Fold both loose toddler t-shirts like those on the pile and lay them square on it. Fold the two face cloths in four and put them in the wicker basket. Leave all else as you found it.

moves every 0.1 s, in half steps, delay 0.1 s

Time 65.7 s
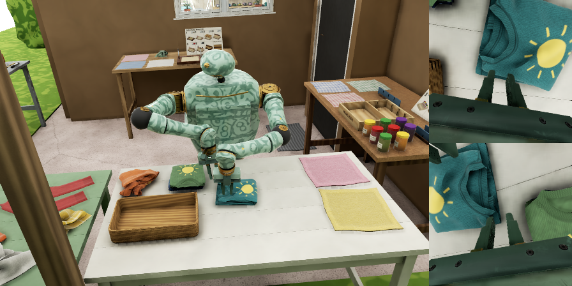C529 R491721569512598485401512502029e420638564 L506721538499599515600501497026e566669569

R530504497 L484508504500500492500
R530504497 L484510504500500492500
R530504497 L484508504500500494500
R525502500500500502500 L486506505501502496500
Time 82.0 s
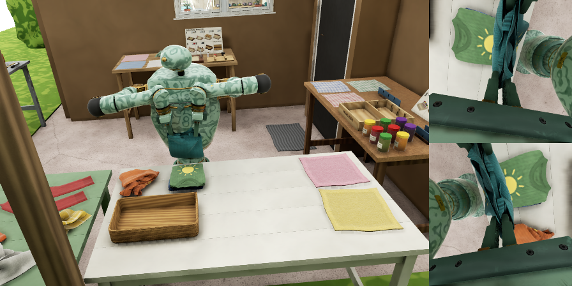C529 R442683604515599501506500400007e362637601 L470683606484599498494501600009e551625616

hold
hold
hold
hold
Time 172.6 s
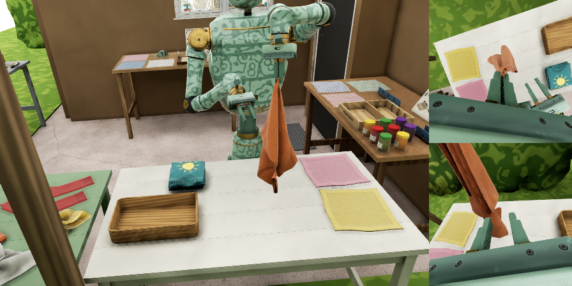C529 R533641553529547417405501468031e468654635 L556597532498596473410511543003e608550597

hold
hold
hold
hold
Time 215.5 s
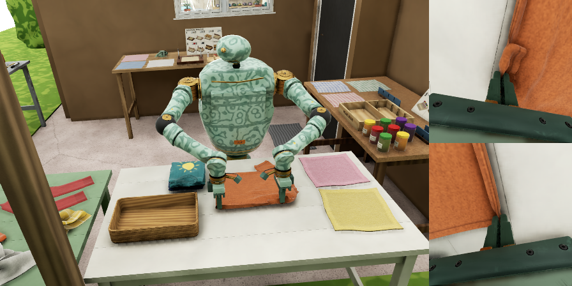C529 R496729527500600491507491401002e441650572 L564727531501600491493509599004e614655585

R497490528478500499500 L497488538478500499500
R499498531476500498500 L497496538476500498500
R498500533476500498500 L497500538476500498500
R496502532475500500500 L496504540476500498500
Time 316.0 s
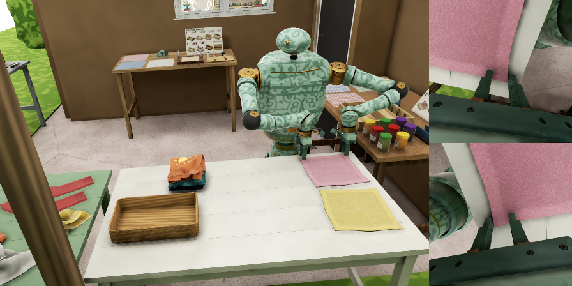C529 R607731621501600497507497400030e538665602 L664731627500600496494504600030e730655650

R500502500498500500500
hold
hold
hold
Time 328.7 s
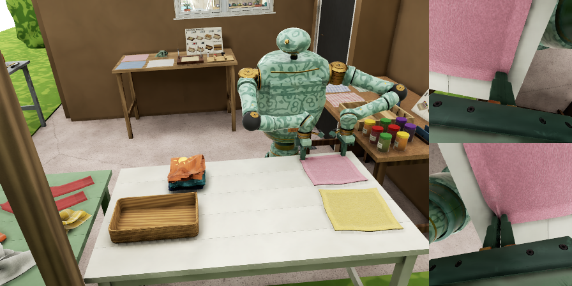C529 R607733621500600495507495400004e538665603 L662733626500600500493500600000e728656647

L499492496502502500537
L500496492
L500498490
L499498487
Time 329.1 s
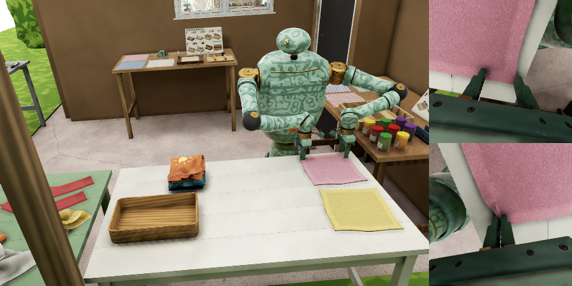C529 R607733621500600495507495400004e538665603 L662731625500600500494500600052e728655647

L499498489
hold
L500500500
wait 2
L500504502
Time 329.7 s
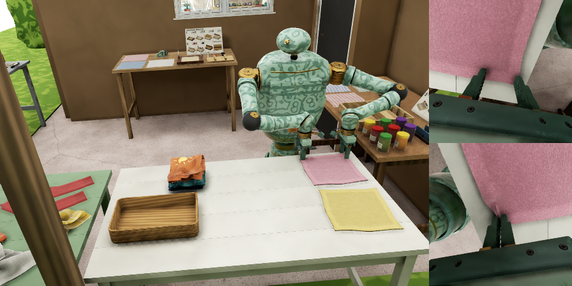C529 R607733621500600495507495400004e538665603 L662731623500600500494500600052e727655646

L501506502
L500504502
hold
L500500500
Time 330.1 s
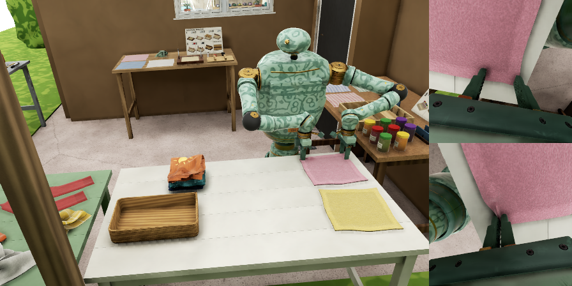C529 R607733621500600495507495400004e538665603 L662732624500600500494500600052e727656646

L500500500
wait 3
L498500500
hold
hold
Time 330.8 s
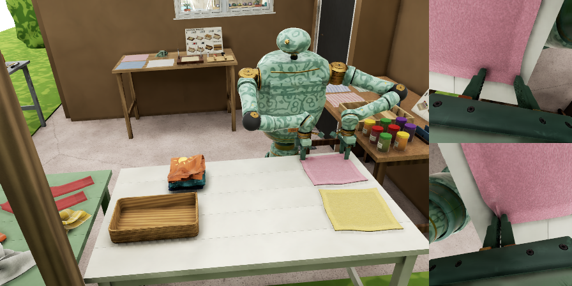C529 R607733621500600495507495400004e538665603 L662732624500600500494500600052e727656646

hold
L500500500
L500502500
L500504500
L500504500
L500504500
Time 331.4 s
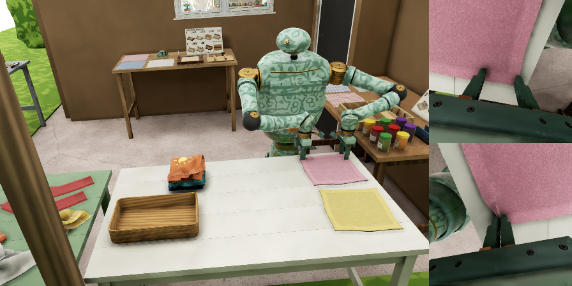C529 R607733621500600495507495400004e538665603 L662733623500600500494500600052e727656646

hold
L500504500
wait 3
L500504500500498498497
hold
L500504500500500500497
hold
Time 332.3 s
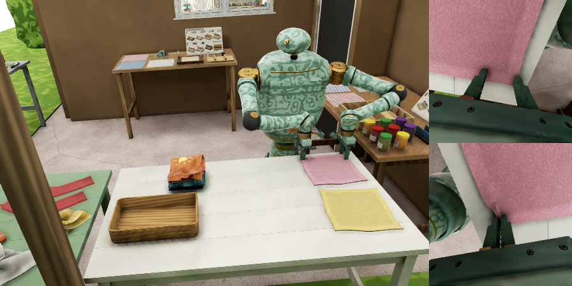C529 R607733621500600495507495400004e538665603 L662733623500600500493500600047e727656646

L500504500500500500497
hold
L500506502500500500497
L500504502
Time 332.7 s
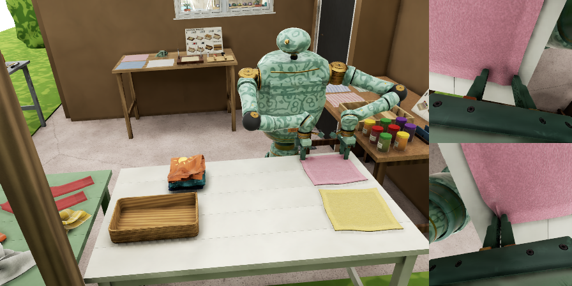C529 R607733621500600495507495400004e538665603 L662733623500600500493500600041e727656646

L500504502500500500497
hold
L500504500500500500497
hold
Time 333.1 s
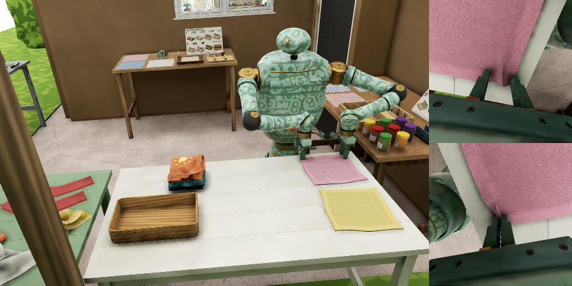C529 R607733621500600495507495400004e538665603 L662733623500600500493500600036e727656646

L500504500500500500497
hold
L502504500500500500497
hold
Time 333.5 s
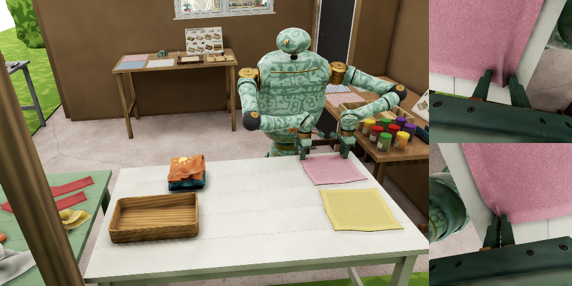C529 R607733621500600495507495400004e538665603 L662733623500600500493500600030e727656646

L500504500500500500497
hold
L500506502500500498497
hold
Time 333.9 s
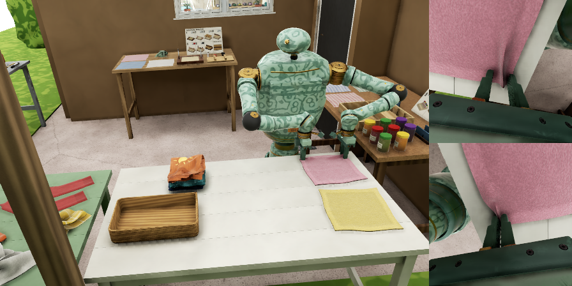C529 R607733621500600495507495400004e538665603 L662733623500600500493500600025e727656646

L501504502502500500497
hold
L500504500500500500497
hold
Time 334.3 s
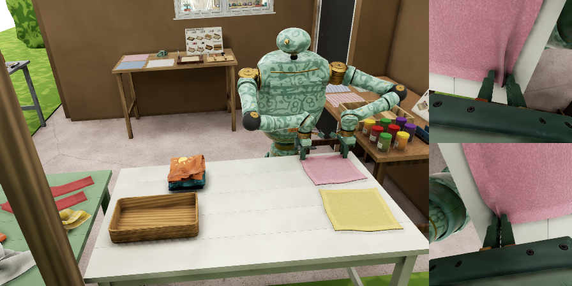C529 R607733621500600495507495400004e538665603 L662733623500600500493500600020e727656646

L500504500500500500497
hold
L501506502500500500497
hold
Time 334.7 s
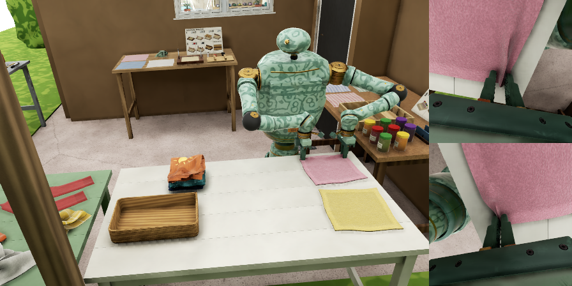C529 R607733621500600495507495400004e538665603 L662733623500600500493500600015e727656646

L502504500500500498497
hold
L500504500502500500497
hold
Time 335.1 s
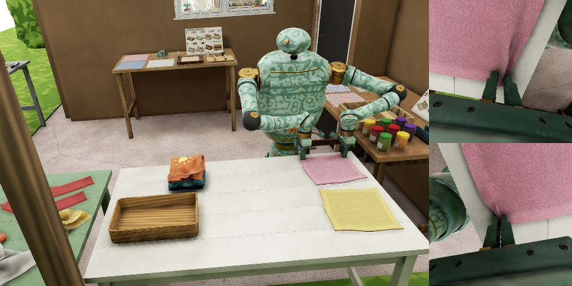C529 R607733621500600495507495400004e538665603 L662733623500600500493500600012e727656646

L502506500500500500497
hold
L502504500
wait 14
R499490498504500501500 L500496500
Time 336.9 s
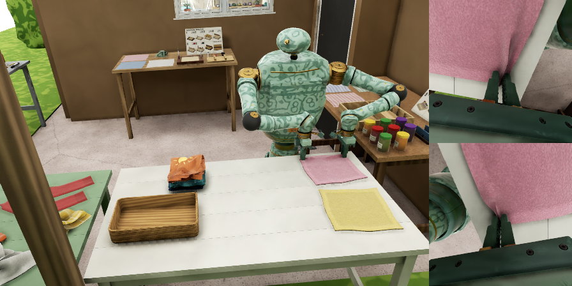C529 R607733621500600495507495400004e538665603 L662733623500600500493500600009e727656646

R499472496506500501500 L500484498502500499500
R501458488506500500500 L501472494504502499495
R502450484508500500500 L502466492506502500500
R502452476510500500500 L501466486508500500500
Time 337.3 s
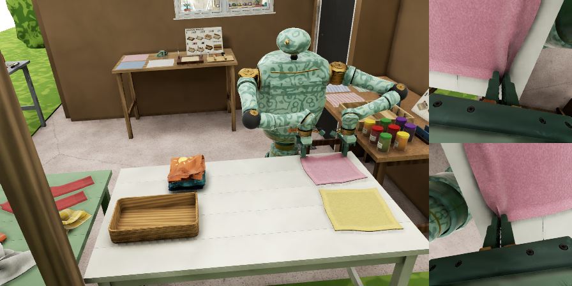C529 R607727619500600498507498400004e538662601 L662730623500600502494498600005e727654645

R502458466510500500500 L503470478510500500500
R502464459510500500500 L505474472512500501500
R503468453510500500500 L504474468512500501500
R504476451512500501500 L502480466512500501500
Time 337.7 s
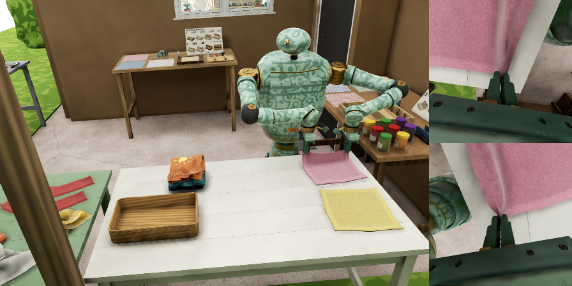C529 R607718612500600506506506400004e536655600 L663723618500600509494491599005e726650643

R504480450510500500500 L505484464512500501500
R502486449510500500500 L505488464512500501500
R503490447510500500500 L505492462512500501500
R503496445510500500500 L505496462512500501500
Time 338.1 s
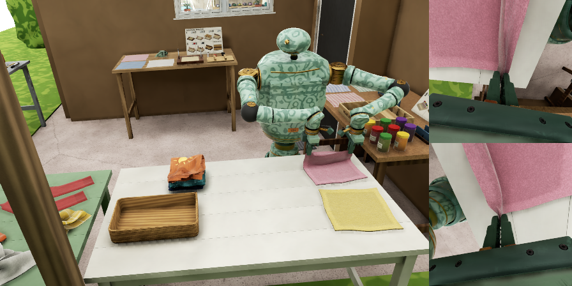C529 R608713601499599514506514401004e537652599 L664719610499598518494482598005e723648638

R503502445508500502500 L505500464512500501500
R503508447508500502500 L505506464512500501500
R503514447508500500500 L507510465513500499500
R502518449506500500500 L506512467511500499500
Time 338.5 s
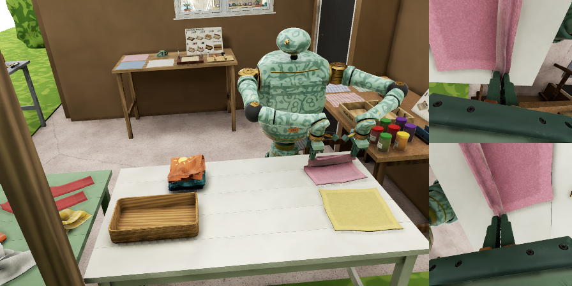C529 R609714589498598522506522403004e542653599 L665719602498596528494472596005e719648632

R501522453504500501500 L505514470510500500500
R500530457503500503500 L504518474510500500500
R502540459503500503500 L506522475509500498500
R499544461504500501500 L506524477509500498500
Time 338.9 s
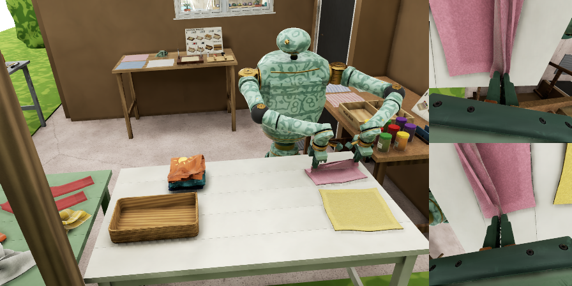C529 R611719578499596527507527404004e550656600 L665723594497593536494464593005e713650627

R498544467 L505526479508500500500
R498536475501500502500 L504522484506500500500
R496526484 L504516491504502499500
R496514493
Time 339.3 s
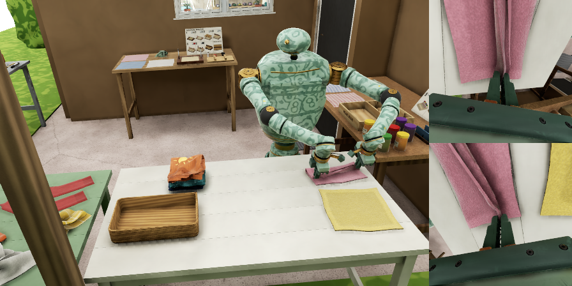C529 R611727571499595530507530405004e561660604 L666728589497591541494459591005e707654623

L504502501
L505500503500500498500
hold
R500498500500500500500 L500500500500500500500
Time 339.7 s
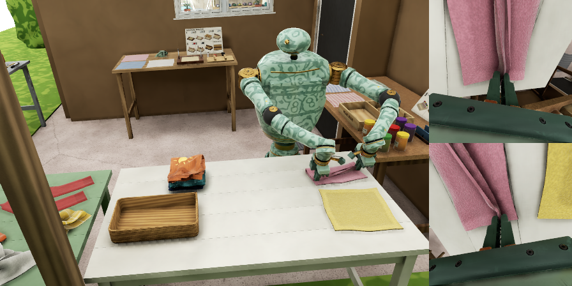C529 R612729570499595530507530405004e563661605 L666729588497591542494458591005e706654622

hold
R498500501
hold
R500498500500500500500 L500498502500500500500
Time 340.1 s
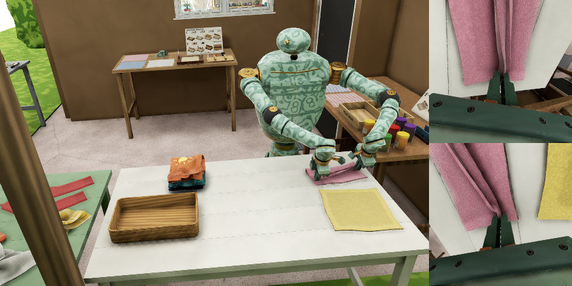C529 R612729570499595530507530405004e563661605 L666729588496591542494458591005e705654622

R500498500
hold
hold
R498500501500500500516 L502500500500500500516
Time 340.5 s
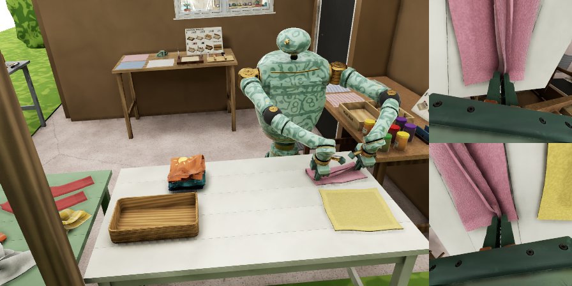C529 R612729570500595530507530405004e563661605 L666728588496591542494458591005e706654622

hold
L500500502
hold
hold
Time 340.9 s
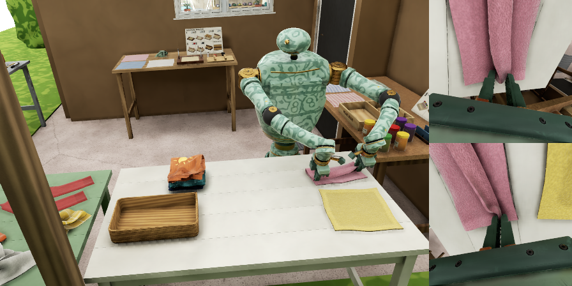C529 R612729570500595530507530405004e563661605 L666729588496591542494458591021e706654622

hold
hold
hold
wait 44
R497500495495500503500 L503498495499502498500
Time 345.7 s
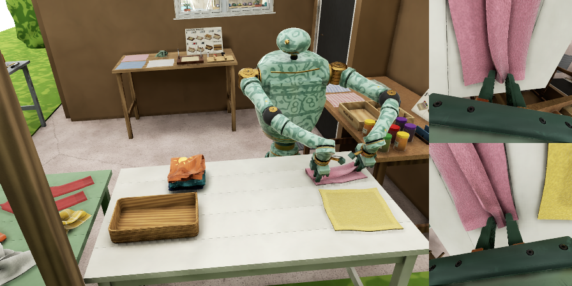C529 R612729570500595530507530405020e563661605 L666729588496591542494458591021e706654622

R493502488490502506500 L509500488497502495500
R494500482488502505500 L509500480495500495500
R499498481487500503500 L507498473493500496500
R502494482487500501500 L506494468490500498500
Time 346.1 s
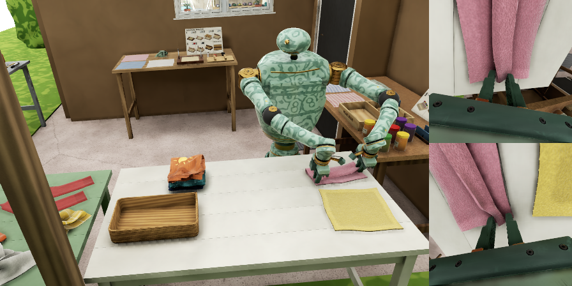C529 R611729567497597525506525403020e563661604 L667729585499592540494460591021e704654621

R502494482488500499500 L506494468488500499500
R501494486490500500500 L504494476490500500500
R500496490492500500500 L502496484492500500500
R501496496
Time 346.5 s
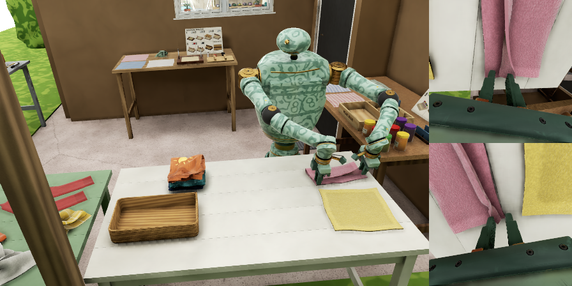C529 R611728564497599517506517402020e562660604 L668728579500594533493467594021e703654620

R500498500 L500498498
hold
hold
R499502498499500498500 L501504494494500500500
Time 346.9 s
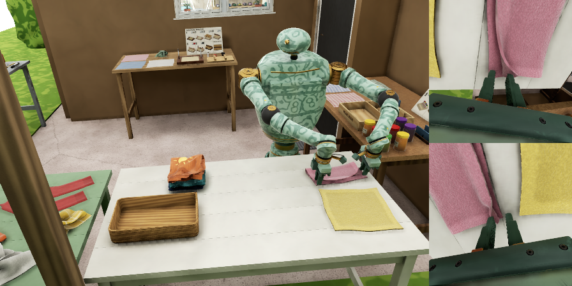C529 R612728563497599515506515401020e561659603 L668728578499595531494469595021e703654620

R500504492497500497500 L503508486487500501500
R499504487493498496500 L505508479482500500500
R501504486491498496500 L507506473478500499500
R500502485492500498500 L507502471480500499500
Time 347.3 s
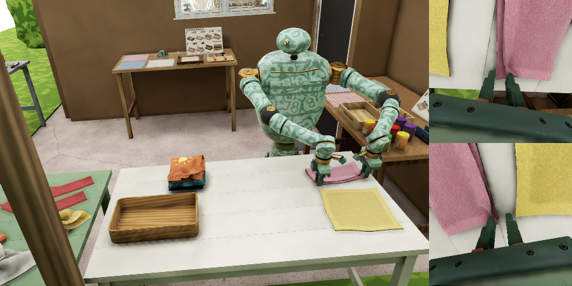C529 R611729561499599511507511401020e560660603 L669729574500598521494479598021e705655621

R501500486492500500500 L507500471484500500500
R503498488 L505500479487500501500
R501498494496500499500 L503500486492500500500
R499498498 L502498492
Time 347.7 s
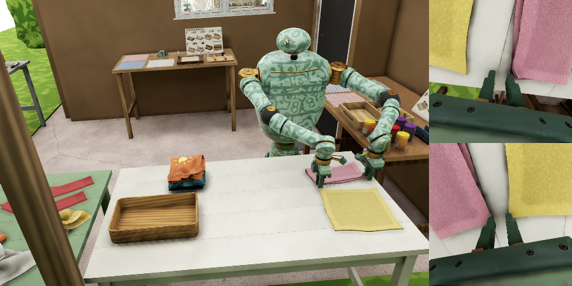C529 R612729558500600507507507400020e560660603 L671730568499599510494490599021e706655623

hold
hold
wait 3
L501498502
R500498502
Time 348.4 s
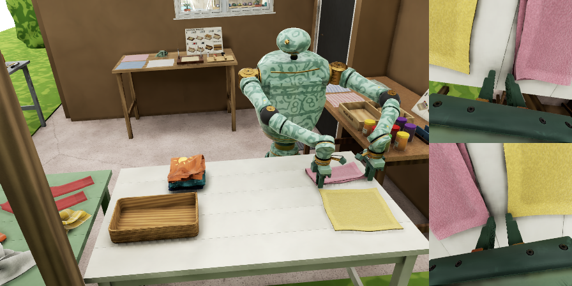C529 R612729558500600506507506400020e560660603 L671730567500600509494491599021e706655623

hold
hold
hold
R501480502498508501538 L495480497500508500538
R503460503494514500500 L491460494498518501500
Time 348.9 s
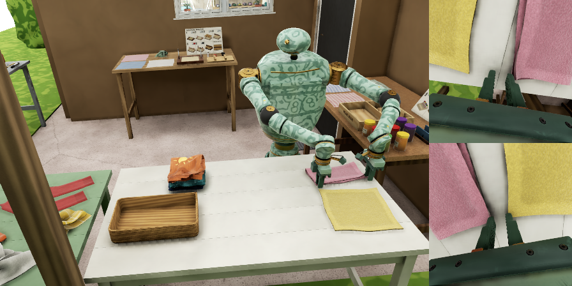C529 R612729558500600506507506400020e560660603 L671730568500600509494491599021e706655623

R507456506492522500500 L487456495499526504500
R510466511494528500500 L484466498501530504500
R513476516496530499500 L482476500501532502500
R515482522495532497500e485480492 L481482501501534502500
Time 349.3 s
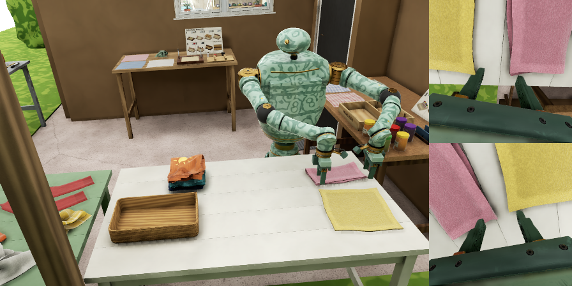C529 R613721559500600501491501400058e555655601 L668722566499600509512491599059e706652622

R516486529494532499500 L479484501501532504500
R517486533496532499500 L479486501501532504500
R518490535497532497500 L481492503503532503500
R519492538495534497500 L479492503503534503500
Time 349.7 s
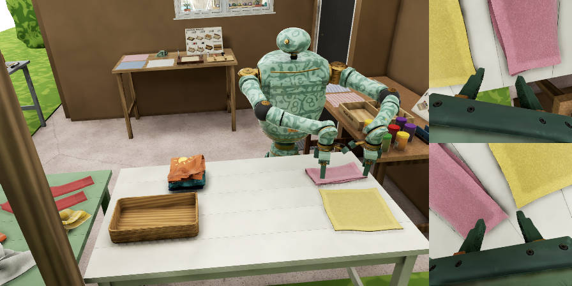C529 R616718565501600496467497406058e552652600 L664718566499599510536491593059e704652620

R519492540496534499500 L477492502501532504500
R521494540496532499500 L479494503501532504500
R521496538497532497500 L479496503501532502500
R520496536497532497500 L477496502501532502500
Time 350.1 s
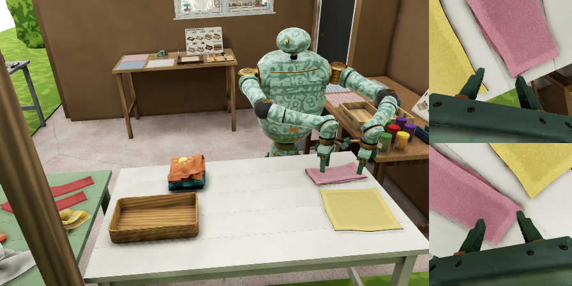C529 R621717573501600492444494417058e552649599 L659717567498599512559491580059e701652619

R520498534497534497500 L475498502503532505500
R521500532495534495500 L476500504503532505500
R522502528495532495500 L476504504501530504500
R522506526497532495500 L474506506500530506500
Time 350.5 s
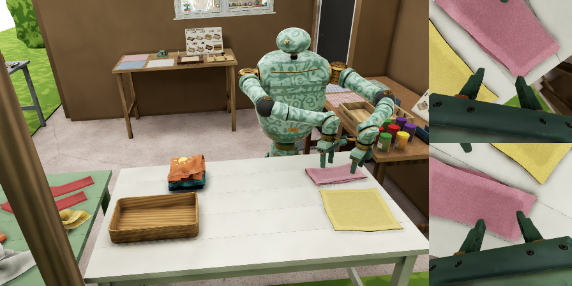C529 R625717581501599488425493434058e555647600 L654717567499599514577492563059e698654617

R524510529498532493500 L474508506502530507500
R524512529498532493500 L474512506502530507500
R524514527498532493500 L471514507500530506500
R524516527498532493500 L471516507501532504500
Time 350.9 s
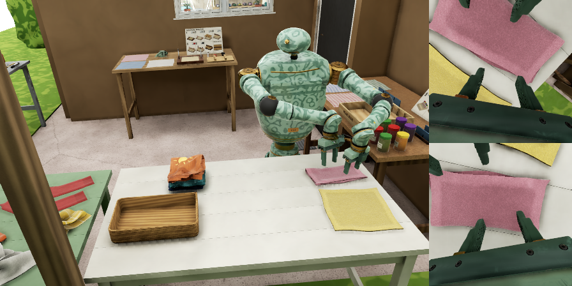C529 R630719586502599485411495455058e559646600 L649719568497599516590495544059e694656616

R524518527497532495500 L473518508501532504500
R523518524497532495500 L473518508500528506500
R520516519497526495500 L478516507501522504500e486508497
R515510514497516495500 L484512504501516502500
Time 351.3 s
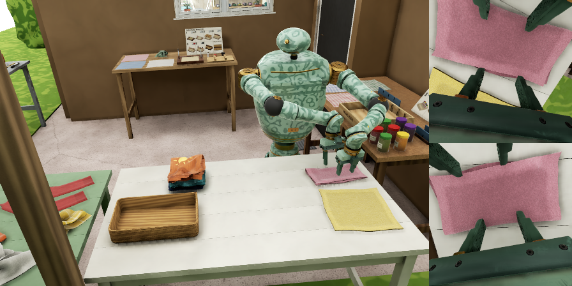C529 R635723592502598482402498478058e565647602 L643723570497598518598499522059e690660615

R507504506499508498500 L491504502
hold
L500498502
hold
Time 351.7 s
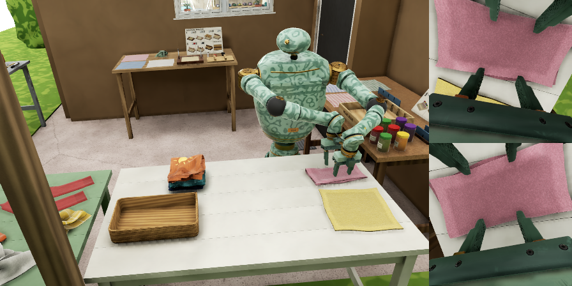C529 R637725593502598481401500486058e567648603 L640724570497598519599500515059e688661614

R500500502 L500502502
R498512500 L497512505
R495524497 L496524509500502500500
R493528496 L495530511
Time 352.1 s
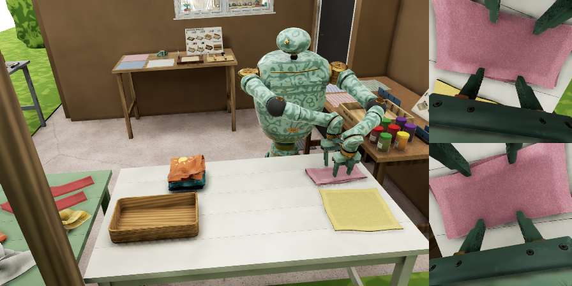C529 R637727593502598481401500486058e567649603 L640726571498598519599500515059e688661615

R494526499 L493528511
R496516499500498498500 L496516507
hold
R500498500500500500500
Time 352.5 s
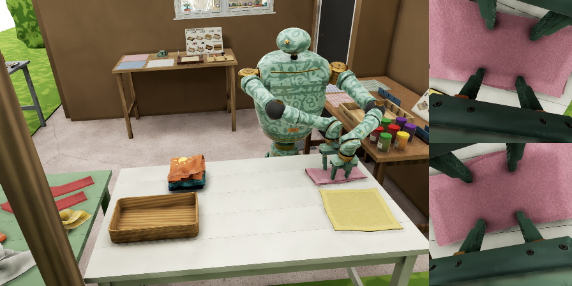C529 R636731593503598481401500485058e566653603 L639731573498598519599500514059e688665616

R500498500
L500500500
R500502500 L500502500
L500504502
